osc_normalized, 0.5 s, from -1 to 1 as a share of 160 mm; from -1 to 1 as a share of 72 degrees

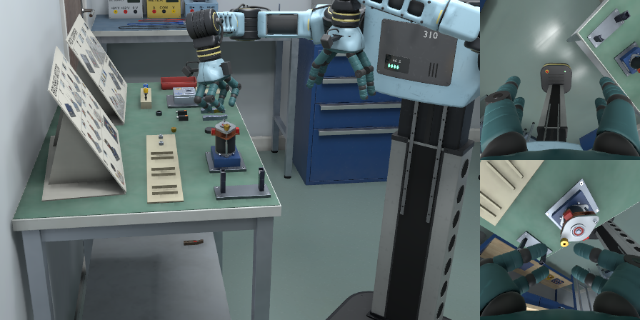R 444 -358 154, -2 25 -97, -100 -9 0, 31, tips 19 -23 109, 19 24 110, -19 24 110, -19 -23 110. L 408 -52 273, 0 0 -100, 0 -100 0, 112, tips 19 66 131, 19 -66 131, -19 -66 131, -19 66 131. Base. Camera 1591 556 657, -74 -55 -40, -60 80 2

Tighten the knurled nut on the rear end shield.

[-0.032, -0.025, 0.010, 0.004, 0.001, 0.709, 0.65, 0.001, 0.012, 0.004, 0.000, -0.017, 0.000, 0.000, -0.019, -0.004, 0.000, 0.014, -0.002, 0.000, 0.000, 0.000, 0.000, 0.000, 0.000, -1.00, 0.000, 0.000, 0.000, 0.000, 0.000, 0.000, 0.000, 0.000, 0.000, 0.000, 0.000, 0.000, 0.000, 0.000, 0.000]
